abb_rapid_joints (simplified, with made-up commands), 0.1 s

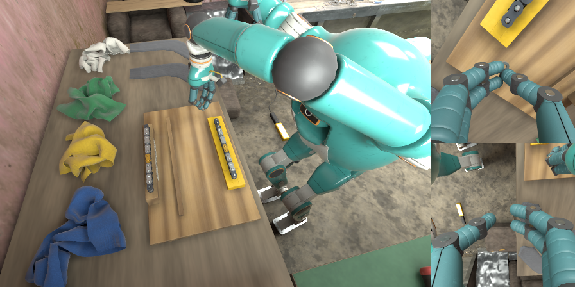R joints 154 94 -65 130 141 -110 91, 289 -232 229, 0 0 -100, 99 -17 0, 18, tips 0 -18 145, 12 17 146, -12 17 147. L joints 155 16 -99 73 -55 77 111, 440 -175 69, 3 1 -100, 87 49 3, 0, tips 0 7 145, 12 -7 146, -12 -7 147. Torso joints 293. Base. Camera 601 334 550, -23 -57 -79, -93 38 1
T_ROB_R: MoveAbsJ [153.9,94.0,-64.6,129.6,141.4,-109.8,90.6], v10, fine, tool0;
T_ROB_R: g_MoveTo 17.8;
T_ROB_R: Set_thumb [0.0,-17.9,145.1];
T_ROB_R: Set_index [11.5,16.8,146.5];
T_ROB_R: Set_middle [-11.5,17.1,146.6];
T_ROB_L: MoveAbsJ [155.3,15.7,-99.0,72.8,-55.3,77.3,111.1], v10, fine, tool0;
T_ROB_L: g_MoveTo 0.0;
T_ROB_L: Set_thumb [0.0,6.6,145.2];
T_ROB_L: Set_index [11.5,-7.2,146.3];
T_ROB_L: Set_middle [-11.5,-7.2,146.5];
Set_torso [292.8];
Set_base [0.0,0.0,0.0];

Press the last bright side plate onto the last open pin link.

T_ROB_R: Set_thumb [0.0,-18.4,145.1];
T_ROB_R: Set_index [11.5,16.9,146.4];
T_ROB_R: Set_middle [-11.5,17.2,146.6];
T_ROB_L: MoveAbsJ [153.8,25.0,-95.7,85.8,-58.5,76.9,94.8], v600, fine, tool0;
T_ROB_L: Set_thumb [0.0,1.8,142.8];
T_ROB_L: Set_index [11.5,-3.8,144.9];
T_ROB_L: Set_middle [-11.5,-3.2,144.3];
